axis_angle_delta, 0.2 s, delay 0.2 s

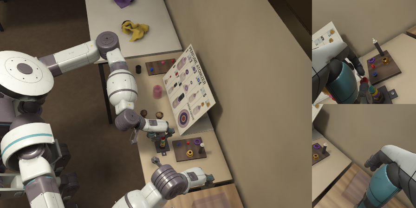R 619 -598 296, 0 0 -100, 100 0 0, 119, tips 21 -14 152, 30 130 154, 6 130 155. L 674 -263 100, 27 -7 -96, -95 16 -28, 10, tips 25 -36 134, 27 -77 136, 9 -54 83. Camera 306 -910 1409, 26 53 -81, 91 -41 3

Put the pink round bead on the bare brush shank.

right position: 0.0 0.0 0.0; thumb: 0.0 0.0 0.0
left position: 0.1 0.0 0.6; gripper: 1.7; thumb: -0.1 0.4 0.0; index: -0.1 -0.6 -0.1; middle: 0.0 0.0 0.9
